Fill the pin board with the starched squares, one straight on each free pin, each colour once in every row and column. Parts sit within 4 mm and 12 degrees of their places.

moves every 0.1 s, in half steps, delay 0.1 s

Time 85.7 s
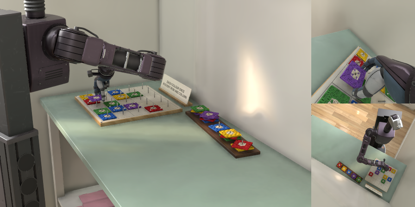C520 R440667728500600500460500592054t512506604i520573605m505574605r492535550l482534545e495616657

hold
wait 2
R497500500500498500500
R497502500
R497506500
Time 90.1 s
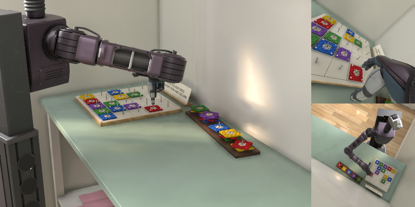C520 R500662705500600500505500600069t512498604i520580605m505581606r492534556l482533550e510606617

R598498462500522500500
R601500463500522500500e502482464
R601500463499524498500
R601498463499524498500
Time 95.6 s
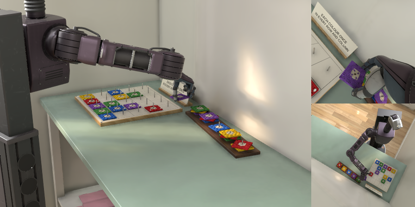C520 R521663713500600499585500553054t513505604i520572605m505573605r492535549l482534545e508607633

R447512542500526500500e482488569
R460512530500518500500e486482554
R474512518502512499500e489488537
R485510510500506500500e493492522
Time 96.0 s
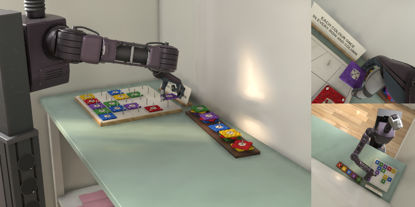C520 R513666720500600500592500540054t513505604i520572605m505573605r492535549l482534545e505605645

R493506505e496494512
R497502502500500500500e499494506
Rt499507500i500496500e500498500
hold
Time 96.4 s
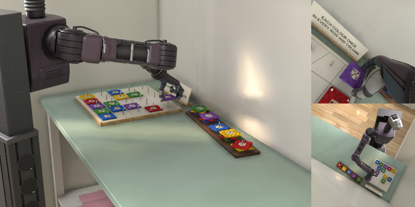C520 R512667721500600500592500539054t513505604i520572605m505573605r492535549l482534545e504604647

hold
R499500498500498503500
R498502497502496506500e505488497
R498504497
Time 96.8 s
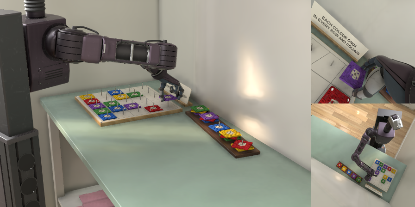C520 R512667720498600500592502540054t512506604i520572605m505573605r492535549l482534545e505603646

R497506500
R497508500498500501500
R497508500
R498508501t502507500m500497500e498500504
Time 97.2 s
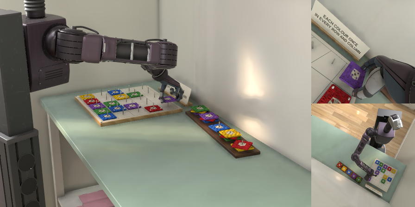C520 R512669720497600500591503541054t512506604i520572605m505573605r492535549l482534545e505603646

R498508501e498500504
Re500498503
hold
hold
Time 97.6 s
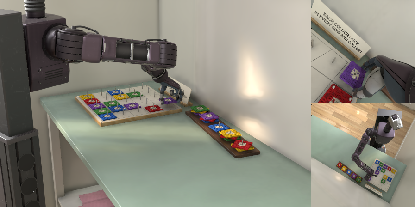C520 R512670720497600500591503540054t513505604i520572605m505573605r492535549l482534545e505603647

hold
R497506500
R497512500
R497512500t499507500
R497508500
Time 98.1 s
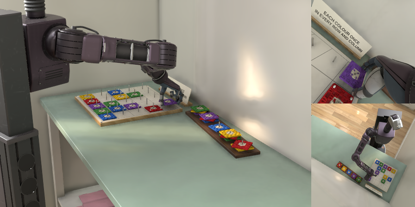C520 R512672720497600500591503540054t513505604i520572605m505573605r492535549l482534545e504604647

R497504500
hold
hold
R497498500t500503500i500498500m500498500
R497496500t501500500i500500501m500499500
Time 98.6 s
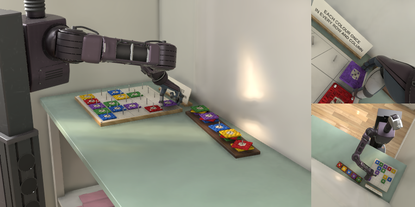C520 R512673720497600500591503541055t512505604i520572605m505573605r492535549l482534545e504605647

R497492500t500498500i500502500m500502500
R497490500t500496500i500504500m500505500
R497484500t500493500i500508499m500508500r500500501l500500501
R498478501t500495500i500506500m500505500r500498503
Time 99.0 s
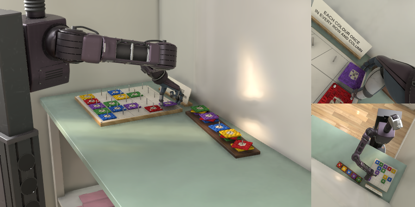C520 R512671720497600500591503540063t512501604i520577605m505578606r492535550l482534546e504604647

R498470501i500503500l500500502
R500466497r500498503l500500502e508466497
R511472485r500500502e512460489
R528478470499502498500l500500501e515472472
